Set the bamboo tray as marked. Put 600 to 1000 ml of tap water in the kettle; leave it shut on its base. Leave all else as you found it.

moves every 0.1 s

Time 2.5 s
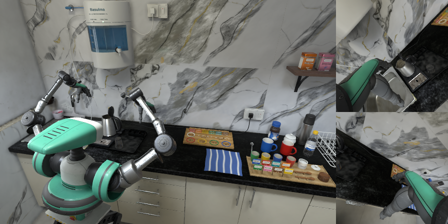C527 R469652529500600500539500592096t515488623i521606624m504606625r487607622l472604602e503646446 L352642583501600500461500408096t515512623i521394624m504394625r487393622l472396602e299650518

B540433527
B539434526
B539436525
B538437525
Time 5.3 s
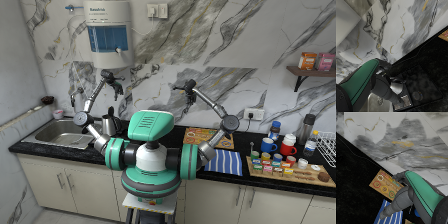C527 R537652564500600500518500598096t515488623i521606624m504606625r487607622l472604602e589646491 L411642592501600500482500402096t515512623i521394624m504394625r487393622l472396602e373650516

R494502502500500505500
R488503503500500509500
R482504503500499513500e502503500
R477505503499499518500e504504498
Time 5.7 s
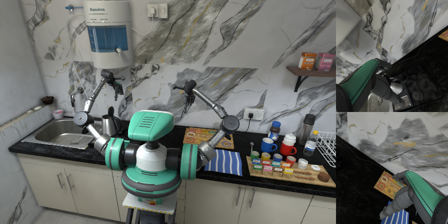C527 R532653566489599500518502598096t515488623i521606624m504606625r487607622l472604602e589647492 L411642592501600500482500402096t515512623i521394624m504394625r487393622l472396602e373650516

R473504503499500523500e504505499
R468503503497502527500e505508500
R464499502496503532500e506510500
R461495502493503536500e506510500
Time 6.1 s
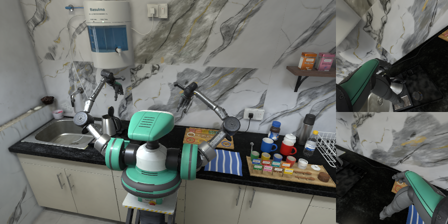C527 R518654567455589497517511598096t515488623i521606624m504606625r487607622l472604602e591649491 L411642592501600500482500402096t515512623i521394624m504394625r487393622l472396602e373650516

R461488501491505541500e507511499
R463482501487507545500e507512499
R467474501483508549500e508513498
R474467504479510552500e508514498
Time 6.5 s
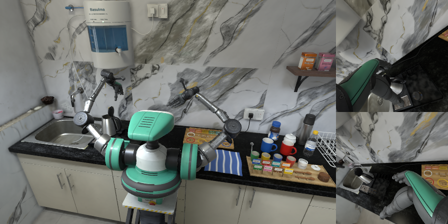C527 R502646567412548492511536593096t515488623i521606624m504606625r487607622l472604602e593654491 L411642592501600500482500402096t515512623i521394624m504394625r487393622l472396602e373650516

R484460508475511555500e508515498
R496456513471512558500e509517497
R511453519467513561500e509515495
R528454525464513564500e510513491
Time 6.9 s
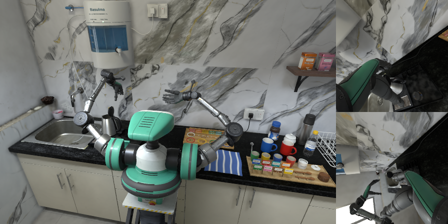C527 R498626572405470504482567572096t515488623i521606624m504606625r487607622l472604602e596659490 L411642592501600500482500402096t515512623i521394624m504394625r487393622l472396602e374650516

R545460531461513566500
R561471536458513568500
R574485538458513569500
R581501535459512567500
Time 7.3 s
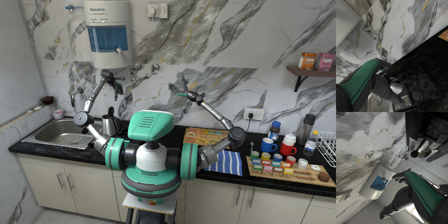C527 R522611587465421550430558543096t515488623i521606624m504606625r487607622l472604602e600664486 L411642592501600500482500402096t515512623i521394624m504394625r487393622l472396602e373650516

R581513528462512563500e510510483
R575520516466511558500e509507481
R567524506469511552500e508504480
R565526497472511548500
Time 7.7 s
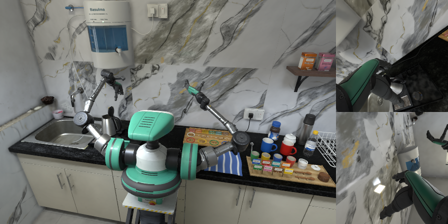C527 R555620596531454583408508539096t515488623i521606624m504606625r487607622l472604602e604667479 L411642592501600500482500402096t515512623i521394624m504394625r487393622l472396602e374650516

R570528492474514547500
R588535488474520548500
R607541480474526549500
R616548469474530548500
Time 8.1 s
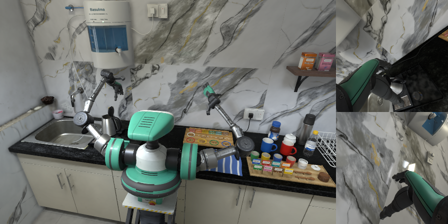C527 R590635592563517576430470564096t515488623i521606624m504606625r487607622l472604602e607670469 L411642592501600500482500402096t515512623i521394624m504394625r487393622l472396602e374650516

R610552458475530545500
R595551449477528542500
R577549443479525539500
R559544441481521536500
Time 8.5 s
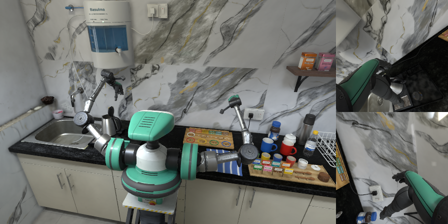C527 R629658571557573537481468593096t515488623i521606624m504606625r487607622l472604602e608674460 L411642592501600500482500402096t515512623i521394624m504394625r487393622l472396602e374650516

R543538442483517533500
R531532445486514529500
R521525449488511526500
R515519455490509523500
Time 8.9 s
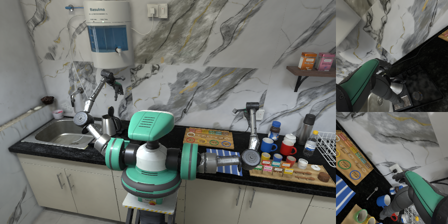C527 R642673548525596512510485598096t515488623i521606624m504606625r487607622l472604602e608677452 L411642592501600500482500402096t515512623i521394624m504394625r487393622l472396602e373650516

R509514463492507519500
R506511470493505515500
R503507477495503511500
R502504485497502507500
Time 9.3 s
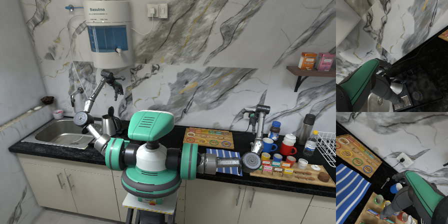C527 R644678535503600501519498598096t515488623i521606624m504606625r487607622l472604602e608678449 L411642592501600500482500402096t515512623i521394624m504394625r487393622l472396602e374650516

R501502493499501504500
hold
hold
hold
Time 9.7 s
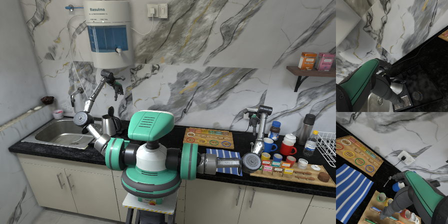C527 R644679533500600500520500598096t515488623i521606624m504606625r487607622l472604602e608679448 L411642592501600500482500402096t515512623i521394624m504394625r487393622l472396602e374650516

R499501500 L500501500
R500506500499500500500e500506502 L500507501e501514509
R500513501e501513503 L501515502e502527517
R501522502e501521503 L500524503499500500500e503537520
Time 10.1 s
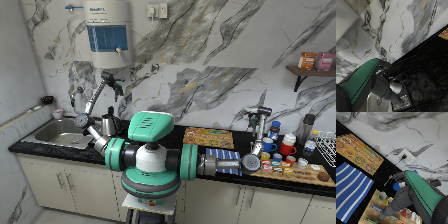C527 R644682533500600499520501598096t515488623i521606624m504606625r487607622l472604602e608681449 L411646592501600500482500402096t515512623i521394624m504394625r487393622l472396602e374655519

R500526503e500524500 L501527504e502538518
R500527501e500523499 L500527502499500500500e502537516
R500521500500500500500e500520500 L500522500e503531514
R500518499e500519501 L500518499e503527512
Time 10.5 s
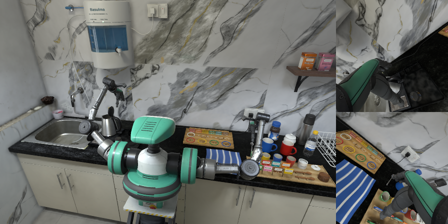C527 R644693534500600499520501598096t515488623i521606624m504606625r487607622l472604602e608690449 L411656593501600499483499402096t515512623i521394624m504394625r487393622l472396602e374670526

R500519500e500519502 L500519500e503528512
R500520500e500520502 L501520500e504528513
R500521501e500522502 L500521501e504530514
R500522500e500523501 L500523500e504532514
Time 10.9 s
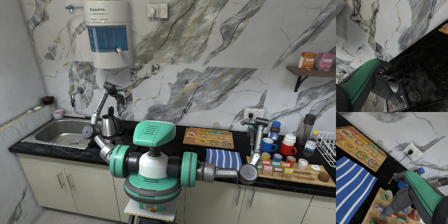C527 R644701534500600499520501598096t515488623i521606624m504606625r487607622l472604602e608698449 L411664593501600499482500402096t515512623i521394624m504394625r487393622l472396602e375681530

R499522500e500523502 L500522500e504531513
R500523499e499523501 L500523499e501528509
R500522499e499524501 L500522498e499525506
R500520498e499521500 L499520498e498522503
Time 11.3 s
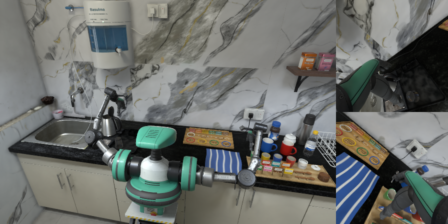C527 R644711534500600499520501598096t515488623i521606624m504606625r487607622l472604602e608708449 L411674593500600499482499402096t515512623i521394624m504394625r487393622l472396602e376693534

R499516498e498518500 L499516498e498518502
R499514498e498517501 L499513497e500516502
R499508498501500499500e499516503 L499508497e502513503
R500502498e499508501 L500501497501500500500
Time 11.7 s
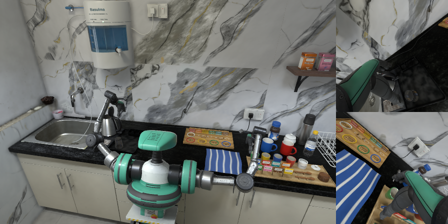C527 R644716533500600500520500598096t515488623i521606624m504606625r487607622l472604602e607715449 L411679592501600499482499402096t515512623i521394624m504394625r487393622l472396602e376700535

R500497498
R500498498
hold
hold
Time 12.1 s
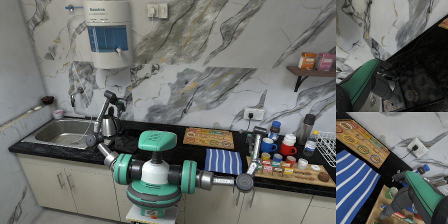C527 R643715532500600500520500598096t515488623i521606624m504606625r487607622l472604602e607715449 L411678592501600501482501402096t515512623i521394624m504394625r487393622l472396602e376700535

hold
Re501504502
Re503508506
Re504511508
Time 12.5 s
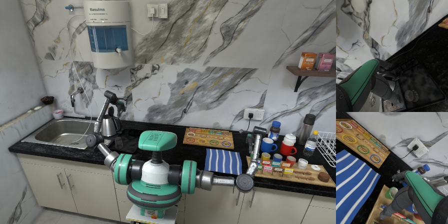C527 R643715533500600500520500598096t515488623i521606624m504606625r487607622l472604602e608716450 L411678592501600500482501402096t515512623i521394624m504394625r487393622l472396602e376700535

Re504510509 L500500500
R500501500
Re503508506
hold
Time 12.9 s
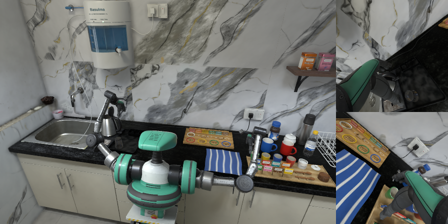C527 R644715533500600500520500598096t515488623i521606624m504606625r487607622l472604602e609720452 L411678592501600500482501402096t515512623i521394624m504394625r487393622l472396602e376700535

Re503507507
hold
hold
hold
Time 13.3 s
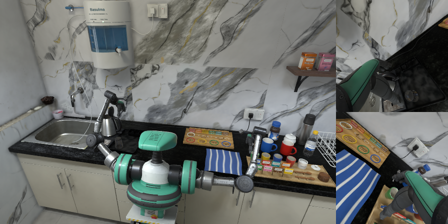C527 R644715533501600500520500598096t515488623i521606624m504606625r487607622l472604602e609722454 L411678592501600500482500402096t515512623i521394624m504394625r487393622l472396602e376700535

hold
hold
Rr500497501
Ri501500500m501500500r500476499l501488505
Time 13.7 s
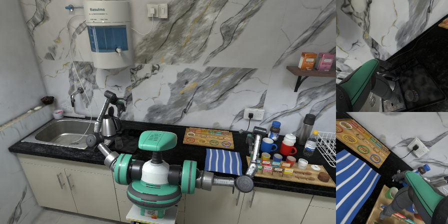C527 R644715533501600500520500598096t515488623i521606624m504606625r488604622l472604603e609722454 L411678592501600500482500402096t515512623i521394624m504394625r487393622l472396602e376700535

Ri502500500m502500500r501442481l505457504
Ri502500500r502441455l507438480
Rr503465451l505452456
Rl503480459
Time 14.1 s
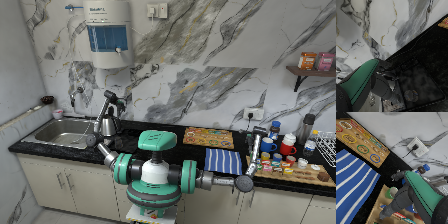C527 R644715533501600500520500598096t515488623i523606624m506606625r490540575l479537574e609722454 L411678592501600500482500402096t515512623i521394624m504394625r487393622l472396602e376700535

hold
Rl500502494
R503501499t500504501i500493501m500496500r500501496l500501496
R510503496500500501500t500509501i500487501m500490500
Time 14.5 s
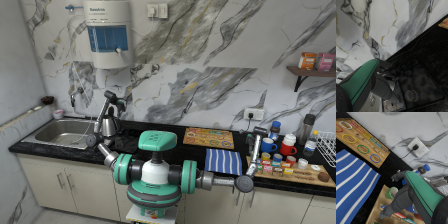C527 R644715532500600500520500598096t515490624i523600625m506604625r490540568l479539561e609722454 L411678592501600500482500402096t515512623i521394624m504394625r487393622l472396602e376700535

R519506492t500511501i501486501m500488500r500500497
R529509487t500513500i501489500m500488500
R538512483t500512500i500489500m500488500
R544514480500501500500t500512500i500489500m500488500
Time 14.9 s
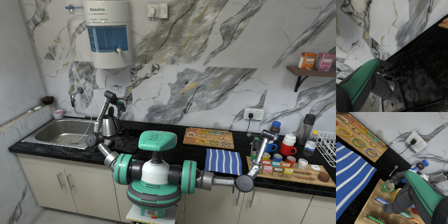C527 R657719527499600500520500598064t515506624i524584626m506587625r490540566l479539560e609721454 L411678592501600500482500402096t515512623i521394624m504394625r487393622l472396602e376700535

R545516480t500513500i500489500m500488500
R541517482t500512500i500488500m500488500
R533517485t500510500i500487500m501488500
R520517491t500509500i500487500m501488500
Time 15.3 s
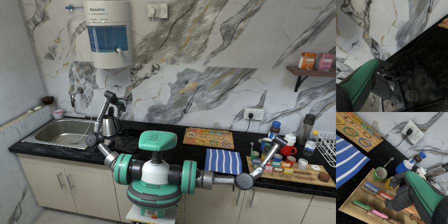C527 R672726520499600500521500598034t515520624i524568626m506572625r490540566l479539560e610721458 L411678592501600500482500402096t515512623i521394624m504394625r487393622l472396602e376700535

R509514496t500509500i500494500m500488500
R502509498t500510500i500496500m500495500
Rt500500499i500497499
Rt501510497i499492498m500494498r500500499l500500498
